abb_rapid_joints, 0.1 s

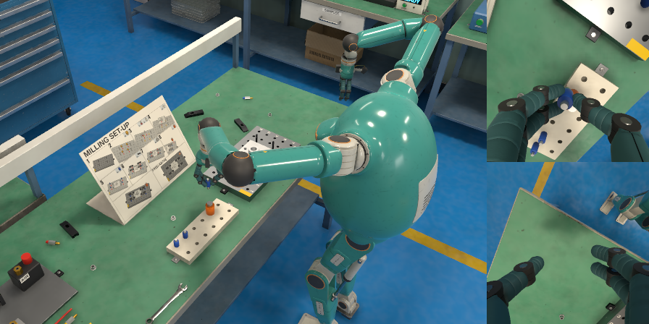R joints 75 112 -75 131 101 -73 -87, 289 -398 159, 1 0 -100, -54 84 0, 56, tips 0 -37 145, 12 35 147, -12 35 146. L joints 88 85 -87 108 -84 74 -108, 430 350 133, 4 2 -100, -87 -50 -4, 7, tips 0 12 145, 12 -12 147, -12 -11 146. Torso joints 486. Base. Camera -370 1297 1311, 43 -62 -66, -82 -58 1
T_ROB_R: MoveAbsJ [74.8,112.0,-75.1,131.4,100.5,-72.8,-86.7], vmax, fine, tool0;
T_ROB_R: g_MoveTo 55.8;
T_ROB_R: Set_thumb [0.0,-37.5,145.4];
T_ROB_R: Set_index [11.5,35.4,146.6];
T_ROB_R: Set_middle [-11.5,35.4,146.4];
T_ROB_L: MoveAbsJ [88.0,84.7,-86.7,108.4,-84.3,74.3,-108.4], vmax, fine, tool0;
T_ROB_L: g_MoveTo 6.9;
T_ROB_L: Set_thumb [0.0,12.5,145.4];
T_ROB_L: Set_index [11.5,-11.8,147.2];
T_ROB_L: Set_middle [-11.5,-11.3,146.0];
Set_torso [486.3];
Set_base [0.0,0.0,0.0];

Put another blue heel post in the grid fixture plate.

T_ROB_R: Set_thumb [0.0,-37.2,145.3];
T_ROB_R: Set_index [11.5,35.6,146.7];
T_ROB_R: Set_middle [-11.5,36.5,146.4];
T_ROB_L: MoveAbsJ [89.4,77.3,-85.4,107.8,-85.2,75.9,-101.2], vmax, fine, tool0;
T_ROB_L: g_MoveTo 0.0;
T_ROB_L: Set_thumb [0.0,0.3,140.0];
T_ROB_L: Set_index [11.5,1.1,142.2];
T_ROB_L: Set_middle [-11.5,-3.1,142.6];
Set_base [-0.1,0.1,0.0];
